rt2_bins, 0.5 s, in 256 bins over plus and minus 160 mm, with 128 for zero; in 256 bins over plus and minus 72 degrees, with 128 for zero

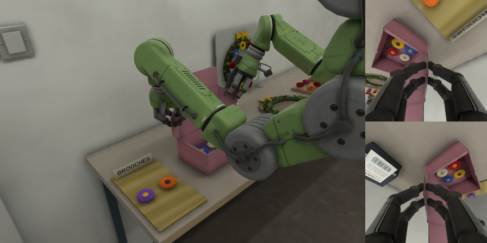R 567 -140 167, 33 37 -87, -77 64 -2, 0, tips 18 -9 146, 18 5 146, -18 7 146, -18 -7 146. L 569 126 167, 32 -37 -87, 78 63 2, 0, tips 19 8 146, 18 -6 146, -18 -7 147, -18 6 146. Base. Camera -17 548 516, 71 -55 -45, -64 -76 -8

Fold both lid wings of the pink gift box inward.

0 104 149 120 138 117 57 255 128 128 128 128 128 128 128 128 128 128 128 128 103 107 121 116 117 199 255 128 128 128 128 128 128 128 128 128 128 128 128 128 128 128
